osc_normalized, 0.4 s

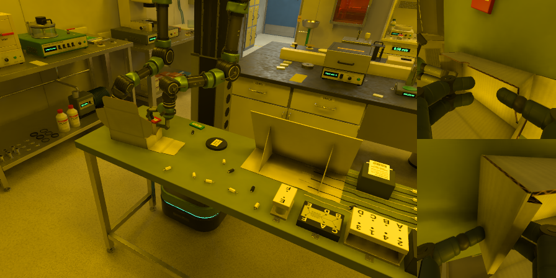R 518 -187 877, 33 38 -86, -31 91 28, 5, tips 0 -9 127, 12 14 130, -12 11 130. L 433 -24 928, 9 -66 -75, -10 74 -67, 27, tips 0 21 128, 12 -23 130, -12 -23 130. Base. Camera 1391 813 1608, -75 -41 -52, -50 87 4

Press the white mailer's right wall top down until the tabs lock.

[0.000, 0.000, 0.000, 0.000, 0.000, 0.000, 1.00, 0.000, 0.000, 0.000, 0.000, 0.000, 0.000, 0.000, 0.000, 0.000, -0.004, -0.001, 0.000, 0.000, 0.000, 0.000, 0.44, 0.000, 0.027, 0.010, 0.000, 0.000, 0.000, 0.000, 0.000, 0.000, 0.000, 0.000, 0.000]
